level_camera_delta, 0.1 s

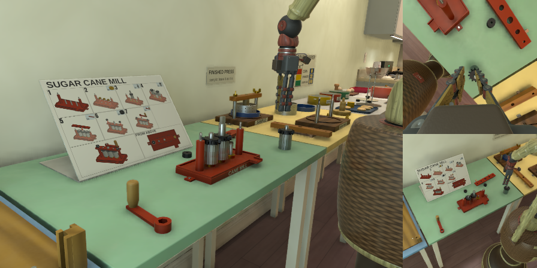R 304 178 1177, -1 100 -1, -28 1 96, 29. Base. Camera 355, 1 25 97, 100 -3 0

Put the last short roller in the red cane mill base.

R527525526501500499500 B500500500
